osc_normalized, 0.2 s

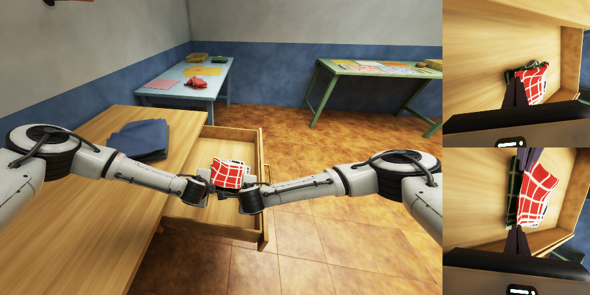R 510 -101 719, 61 -8 -79, 77 -14 62, 2. L 535 51 718, 60 -11 -79, 78 -14 61, 2. Base. Head 0 42. Camera 154 0 1287, 74 0 -67, 0 -100 0

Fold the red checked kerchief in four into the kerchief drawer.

[-0.006, 0.000, 0.006, 0.000, 0.000, 0.000, 0.73, -0.001, 0.000, 0.005, 0.000, 0.000, 0.000, 0.74, 0.000, 0.000, 0.000, 0.000, 0.000]
